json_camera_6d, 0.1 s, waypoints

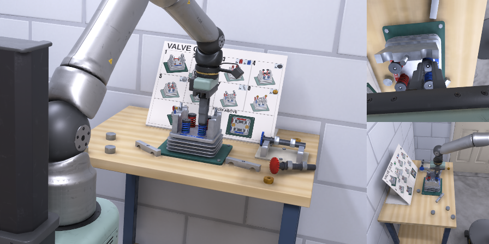R 56 -11 1515, -8 95 29, -27 26 -93, 13. Camera 545, 8 -95 -29
{"arm": {"position": [0.056, -0.011, 1.515], "rotation": [0.960, 0.151, -0.237, -0.270, 0.261, -0.927], "gripper": 0.013}}

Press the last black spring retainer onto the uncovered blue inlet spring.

{"arm": {"position": [0.048, -0.049, 1.534], "rotation": [0.995, 0.091, -0.033, -0.058, 0.288, -0.956], "gripper": 0.013}}
